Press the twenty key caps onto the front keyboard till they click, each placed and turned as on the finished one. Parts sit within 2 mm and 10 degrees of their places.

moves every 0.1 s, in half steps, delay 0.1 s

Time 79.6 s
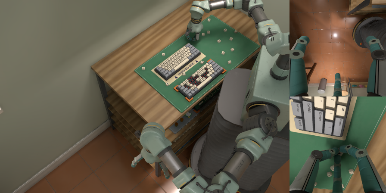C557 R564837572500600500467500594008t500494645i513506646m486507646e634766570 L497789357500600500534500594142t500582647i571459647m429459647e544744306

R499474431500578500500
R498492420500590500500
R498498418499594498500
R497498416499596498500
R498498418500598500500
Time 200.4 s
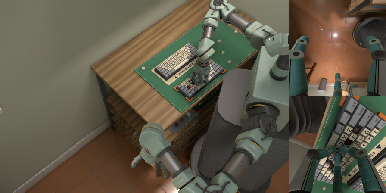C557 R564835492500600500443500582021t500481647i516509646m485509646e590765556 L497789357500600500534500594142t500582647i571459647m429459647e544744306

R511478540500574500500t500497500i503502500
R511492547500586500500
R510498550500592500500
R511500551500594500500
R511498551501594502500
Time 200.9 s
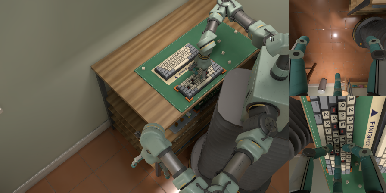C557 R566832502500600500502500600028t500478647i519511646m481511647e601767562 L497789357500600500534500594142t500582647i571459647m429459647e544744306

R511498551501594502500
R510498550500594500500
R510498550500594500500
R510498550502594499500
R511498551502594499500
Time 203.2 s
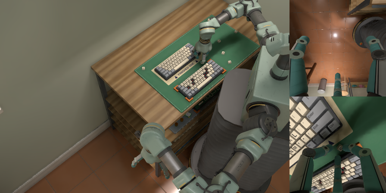C557 R571839533500600500589500455028t500478647i519511646m481511647e631775568 L497789357500600500534500594142t500582647i571459647m429459647e544744306

hold
R503506501
R503514501
R504522500
R502522499
R502520499
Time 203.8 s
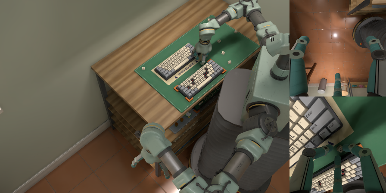C557 R571842533500600500589500455028t500478647i519511646m481511647e631776568 L497789357500600500534500594142t500582647i571459647m429459647e544744306

R502516499
hold
hold
hold
Rt500505500i496498500m504498500
hold
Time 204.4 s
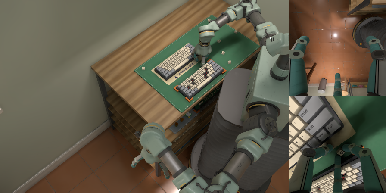C557 R571845532500600500589500455027t500478647i519511646m481511647e631777568 L497789357500600500534500594142t500582647i571459647m429459647e544744306

Rt500505500i496498500m504497500
Rt500506500i496497500m504497500
Rt500506500i496497500m504497500
Rt500506500i495497500m505498500
R503500501t500506500i500501500m500501500
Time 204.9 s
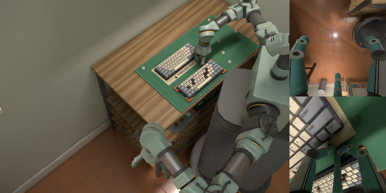C557 R571844532500600500589500455014t500486647i515507647m486507647e631777568 L497789357500600500534500594142t500582647i571459647m429459647e544744306

Rt500506499m500501499
Rt500506499
Rt500502499i496499499m504499499
Rt500503498i492496497m508496497
Rt500504497i491495496m510495496
Ri492496496m509496496
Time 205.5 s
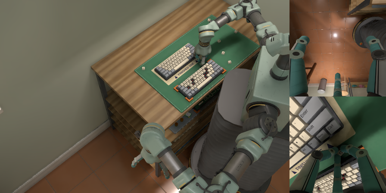C557 R571845533500600500589500455009t500493646i513507647m486507647e631777568 L497789357500600500534500594142t500582647i571459647m429459647e544744306

Rt500503498
R503498501
R504494502
R507494505
R512494509
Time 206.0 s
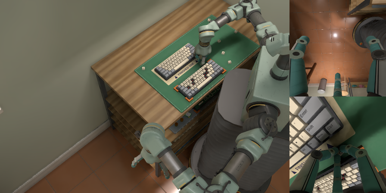C557 R571844533500600500589500455008t500493645i513506646m486506647e632777568 L497789357500600500534500594142t500582647i571459647m429459647e544744306

R515496510
R512500509
R507502505
R504502502
hold
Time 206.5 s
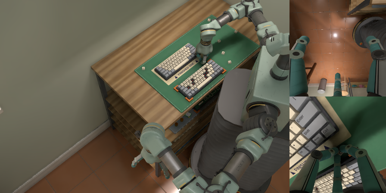C557 R573844535500600500589500455008t500493645i513506646m486506647e634776568 L497789357500600500534500594142t500582647i571459647m429459647e544744306

hold
Rt500502499i494498497m506498497
Rt500501500i498499499m502499499
Rt500499500i501500500m499500500
Rt500498500i502501500m498501500
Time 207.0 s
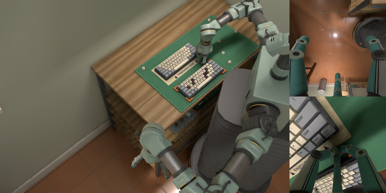C557 R573845535500600500589500455009t500493646i514506646m486506647e634776568 L497789357500600500534500594142t500582647i571459647m429459647e544744306

Rt500497500i503502500m497502500
Rt500496500i504503500m496503500
Rt500489500i506505500m494505500
Rt500489500i503503500
Rt500492501
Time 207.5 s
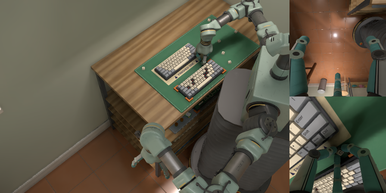C557 R573845535500600500589500455023t500484646i519510646m481510646e634776568 L497789357500600500534500594142t500582647i571459647m429459647e544744306

Rt500496501i499500500
R502496499
R502490499m500501500
R502482499
R503478501m502499500
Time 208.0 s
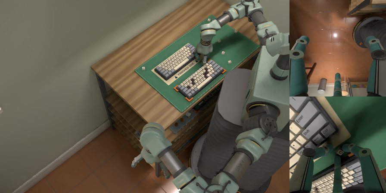C557 R573843535500600500589500455029t500478647i519510646m479512646e634776568 L497789357500600500534500594142t500582647i571459647m429459647e544744306

R503478501m502499500
R503484501i500501500
hold
hold
hold
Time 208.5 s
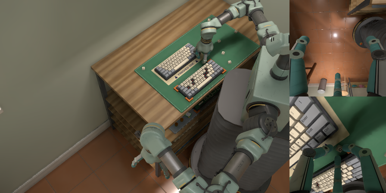C557 R573841535500600500589500455028t500478647i519511646m481511646e635774569 L497789357500600500534500594142t500582647i571459647m429459647e544744306

R502482499
R502464499500498500500
R500452500500494500500
R500454500500490500500
R500478500500486500500
R499506498500482500500
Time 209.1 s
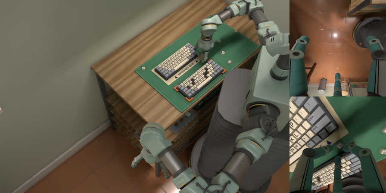C557 R573834535500600500591500458028t500478647i519511646m481511646e635771569 L497789357500600500534500594142t500582647i571459647m429459647e544744306

R499528498499484498500
R500534500500488500500
R500524500
hold
R502502499
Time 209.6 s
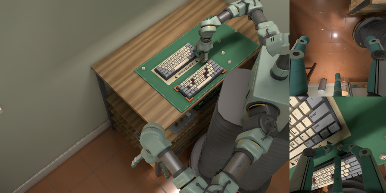C557 R573839535500600500594500467028t500478647i519511646m481511646e634774569 L497789357500600500534500594142t500582647i571459647m429459647e544744306

hold
hold
R503506501
R503516501
R503522501
